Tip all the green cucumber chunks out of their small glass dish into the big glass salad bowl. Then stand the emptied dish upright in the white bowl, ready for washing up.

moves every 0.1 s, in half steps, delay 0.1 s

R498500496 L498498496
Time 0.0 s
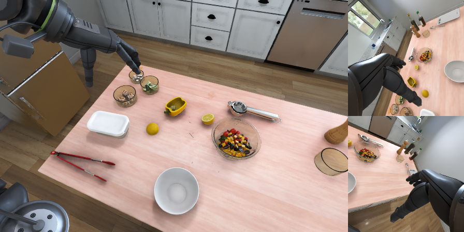C554 R518586237500600500592500539080t513490603i518589604m503590605r489590602l476588586e514522156 L468563320500600500408500461080t513510603i518411604m503410605r489410602l476412586e383548285

R498504496 L498502496
R498516496e500518500 L498516496e500518500
R500534497e500536500 L500534497e500536500
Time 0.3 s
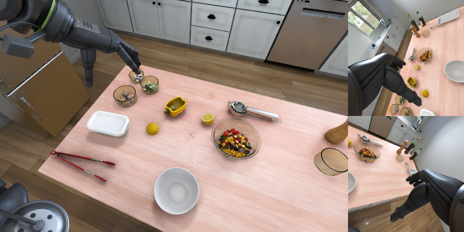C554 R518586237500600500592500539080t513490603i518589604m503590605r489590602l476588586e514522156 L468563320500600500408500461080t513510603i518411604m503410605r489410602l476412586e383548285

R500552497e500552503 L500552497e500552500
R500564497e502556504 L500562497e497560500
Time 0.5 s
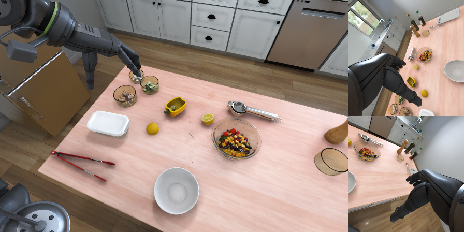C554 R518589237500600500592500539080t513490603i518589604m503590605r489590602l476588586e514524157 L468565320500600500408500461080t513510603i518411604m503410605r489410602l476412586e383550285

R500564497e502556504 L500562497e496560502
R498558496e500554503 L498558496e499558501
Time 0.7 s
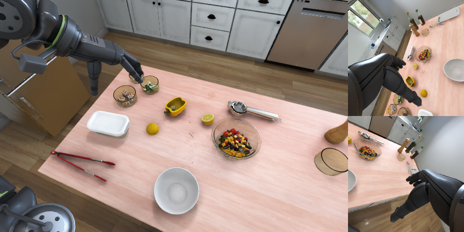C554 R518594237500600500592500539080t513490603i518589604m503590605r489590602l476588586e515529157 L468571320500600500408500461080t513510603i518411604m503410605r489410602l476412586e383555285

R498552496e500552500 L498552496e500554500
R498550496e500552500 L498550496e500552500
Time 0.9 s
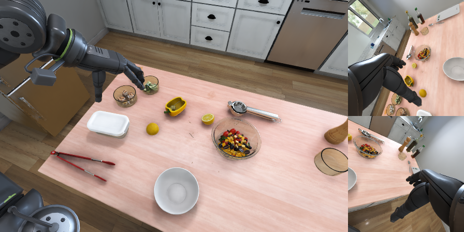C554 R518599237500600500592500539080t513490603i518589604m503590605r489590602l476588586e515533157 L468576320500600500408500461080t513510603i518411604m503410605r489410602l476412586e382560286

R498546496e500552500 L498546496e500550500
R499536499e497550497 L498536496e504546498
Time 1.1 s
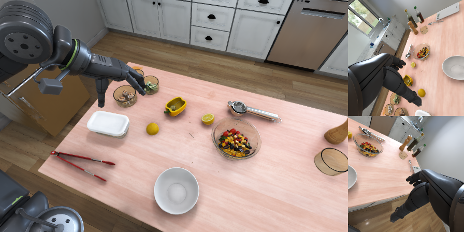C554 R518604237500600500592500539080t513490603i518589604m503590605r489590602l476588586e515538157 L468580320500600500408500461080t513510603i518411604m503410605r489410602l476412586e382564285

R499520499
hold
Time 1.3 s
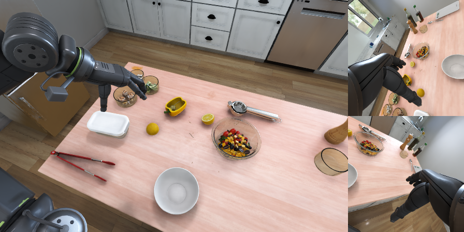C554 R518607237500600500592500539080t513490603i518589604m503590605r489590602l476588586e515542157 L468584320500600500408500461080t513510603i518411604m503410605r489410602l476412586e383568285

hold
hold
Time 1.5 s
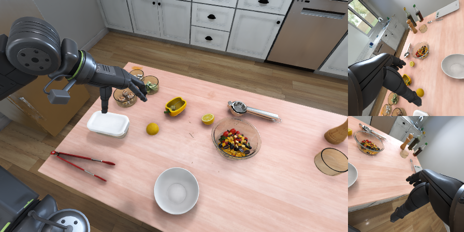C554 R518608237500600500592500539080t513490603i518589604m503590605r489590602l476588586e514544156 L468585320500600500408500461080t513510603i518411604m503410605r489410602l476412586e383570285

L499500499
Lt500503499i500496498m500498499
Lt500510495i500489494m500492496r500495498l500498499
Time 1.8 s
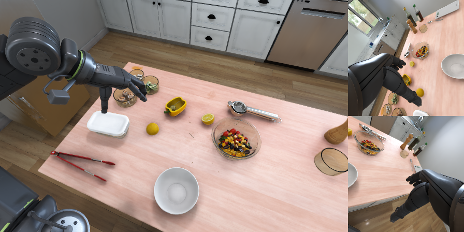C554 R518608237500600500592500539080t513490603i518589604m503590605r489590602l476588586e514544156 L468585320500600500408500461080t513510603i518411604m503410605r489410602l476412586e383570285

Lt499516491i500483490m500488493r500488493l499492495
Lt499517488i500481487m500482488r500485491l499489491
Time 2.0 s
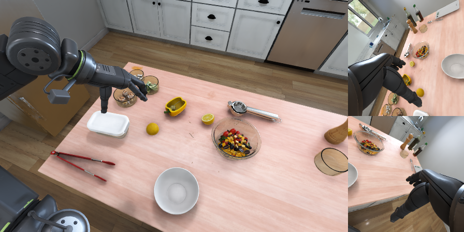C554 R518608237500600500592500539080t513490603i518589604m503590605r489590602l476588586e514544157 L468585320500600500408500461080t513513602i518409603m503408604r489409602l476412586e383570285

Lt498512490i500486489r500485489l498485486
Li500492492m500491493
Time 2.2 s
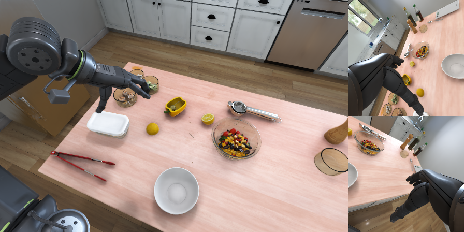C554 R518608237500600500592500539080t513490603i518589604m503590605r489590602l476588586e514544157 L468585320500600500408500461080t512525596i518398598m503399599r489400597l476407582e383570285

Lm500496496r500494494
Lt501501499r500497497l499497496
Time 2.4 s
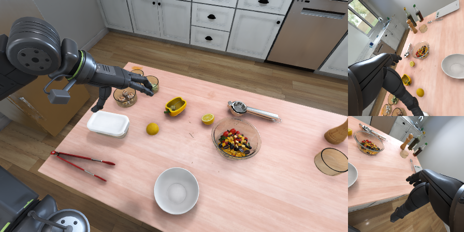C554 R518608237500600500592500539080t513490603i518589604m503590605r489590602l476588586e514544157 L468585320500600500408500461080t511530590i518392592m503391593r489392591l475398574e383570285

Lt502501499
L498498509498498496500
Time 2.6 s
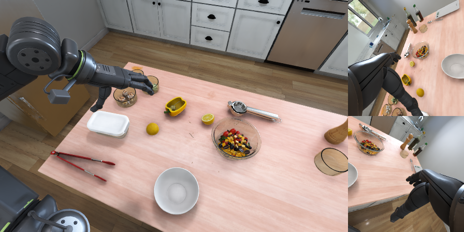C554 R518608237500600500592500539080t513490603i518589604m503590605r489590602l476588586e514544157 L468585320500600500408500461080t511531590i518391590m503389591r489390588l474395571e383570285

L494494533494494486500
L489494571486486474500
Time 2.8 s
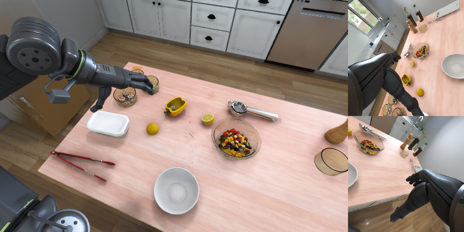C554 R518608237500600500592500539080t513490603i518589604m503590605r489590602l476588586e514544157 L468585320500600500408500461080t512531589i518390590m503389591r489389588l474396572e383570286

L482502617477478463500
R499500499 L474520661471470454500
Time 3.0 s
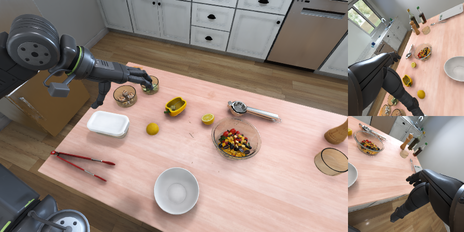C554 R518608237500600500592500539080t513490603i518589604m503590605r489590602l476588586e514544157 L467585325507600496409505458080t512531589i518390590m503389591r489389588l474396572e382573288

L468550699465462449500e513596583
L468592724461454451500e529610595
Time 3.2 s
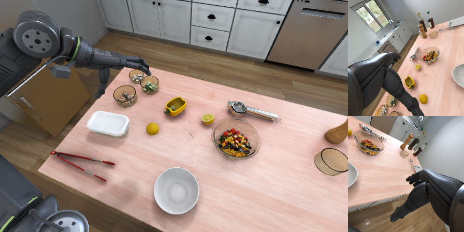C554 R518608237500600500592500539080t513490603i518589604m503590605r489590602l476588586e514544157 L466585337520597489414512451080t513531589i518390590m503389591r489389588l474396571e382578293

L474638735459450459500e549616597
L488682728461448472500e570612595
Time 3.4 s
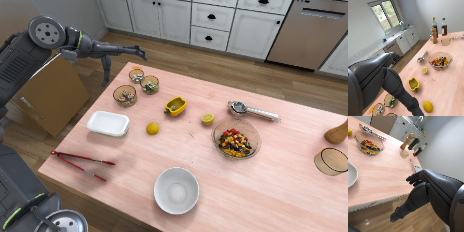C554 R518608237500600500592500539080t513490603i518589604m503590605r489590602l476588586e514544157 L463591355537591482423519439080t513531589i518390590m503389591r489389588l474396571e384588301

L501712708464448486500e591602593
L514720679473450500500e604588582
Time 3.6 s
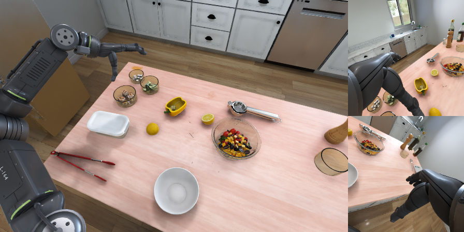C554 R518608238500600500592500539080t513490603i518589604m503590605r489590602l476588586e514544156 L462604375549584476435517426080t513531589i518390590m503389591r489389588l474396571e389597309

L522708648482454513500e615566570
L522676621492460523500
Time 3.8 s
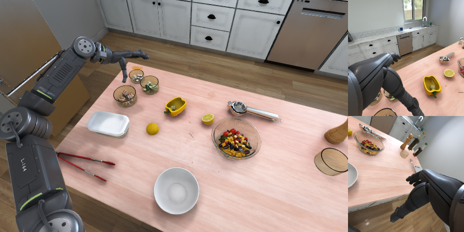C554 R518608238500600500592500539080t513490603i518589604m503590605r489590602l476588586e514544156 L463623392555580475446511416080t513531589i518390590m503389591r489389588l474396571e398605316

L518638598501466528500
L512596579508472529500e603526533
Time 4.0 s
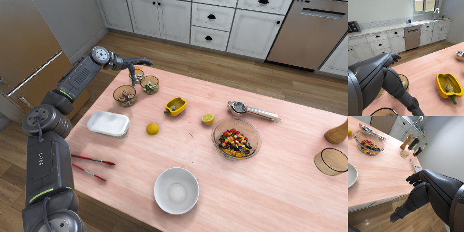C554 R518608238500600500592500539080t513490603i518589604m503590605r489590602l476588586e514544156 L465639403553581477456504410080t513531589i518390590m503389591r489389588l474396571e408610322

L507560561511478526500e586514522
L503530544512484522500e566502514
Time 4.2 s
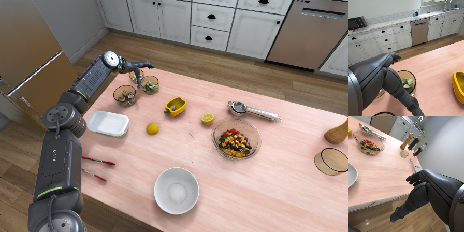C554 R518608237500600500592500539080t513490603i518589604m503590605r489590602l476588586e514544156 L466649411548586482463502407080t513531589i518390590m503389591r489389588l474396571e417613325

Re500500506 L501510525509488517500e544496508
L499500513e523496505
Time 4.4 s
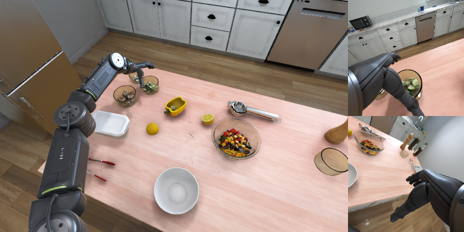C554 R518608238500600500592500539080t513490603i518589604m503590605r489590602l476588586e514544156 L466653416543589487468502405080t513531589i518390590m503389591r489389588l474396571e423613326

Le511498502
hold
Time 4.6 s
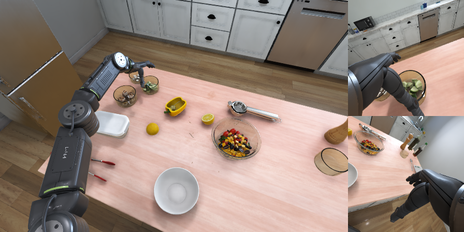C554 R518608237500600500592500539080t513490603i518589604m503590605r489590602l476588586e514544156 L466653418540591490470503405080t513531589i518390590m503389591r489389588l474396571e425613327

hold
hold
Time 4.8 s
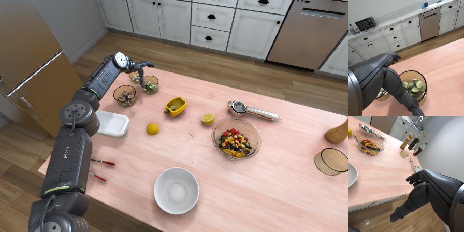C554 R518608237500600500592500539080t513490603i518589604m503590605r489590602l476588586e514544156 L466653418540591491471503404080t513531589i518390590m503389591r489389588l474396571e426613327

hold
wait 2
L497496492
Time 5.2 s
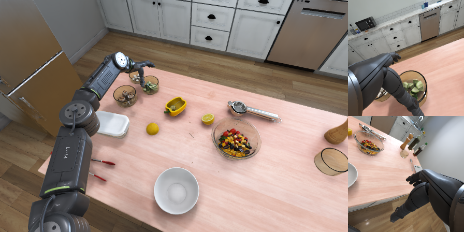C554 R518608237500600500592500539080t513490603i518589604m503590605r489590602l476588586e514544156 L466653418540591491471503404080t513531589i518390590m503389591r489389588l474396571e426613327

L498494490
hold
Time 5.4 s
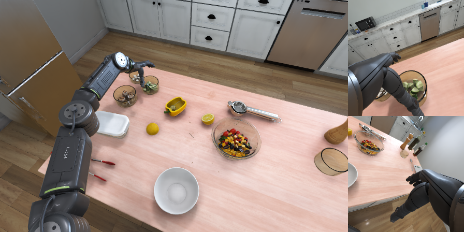C554 R518608237500600500592500539080t513490603i518589604m503590605r489590602l476588586e514544156 L466653418540591491471503404080t513531589i518390590m503389591r489389588l474396571e425613327

L498496493
hold
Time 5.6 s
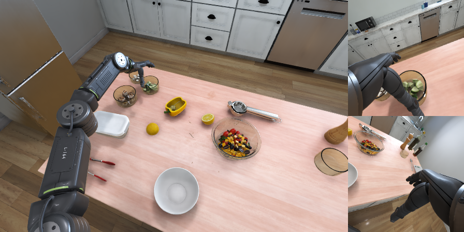C554 R518608237500600500592500539080t513490603i518589604m503590605r489590602l476588586e514544156 L466653417540591491471503404080t513531589i518390590m503389591r489389588l474396571e424612327

hold
L500506494t500497503i500504503m500504503r500503503l501503504
L498516493t500495504i500505504m500505504r500505504l502505505
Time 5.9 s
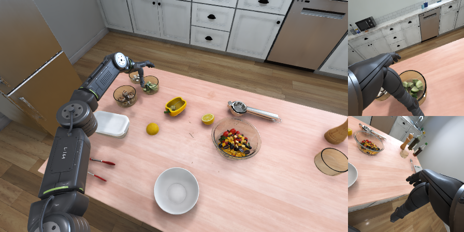C554 R518608237500600500592500539080t513490603i518589604m503590605r489590602l476588586e514544156 L466653417540591491471503404080t513531589i518390590m503389591r489389588l474396571e424612327

L498534493i500505504m500505504r500505504l502505505
L497544494t500497503i500505504m500505504r500505504l501504504
